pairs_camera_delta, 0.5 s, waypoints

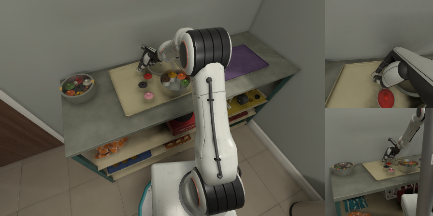R -139 -264 974, -58 49 65, -4 -82 57, 0, tips 21 51 176, 23 80 178, 9 61 97, -14 57 87, -30 57 78. Camera 716, 0 -57 -82

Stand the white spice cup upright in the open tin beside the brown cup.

position x=+0 y=-6 z=-9 thumb thumb_x=+1 thumb_y=+13 thumb_z=-4 index index_x=+2 index_y=-12 index_z=-4 middle middle_x=+0 middle_y=+0 middle_z=-6 ring ring_x=-1 ring_y=+2 ring_z=-6 little little_x=+0 little_y=+1 little_z=-5
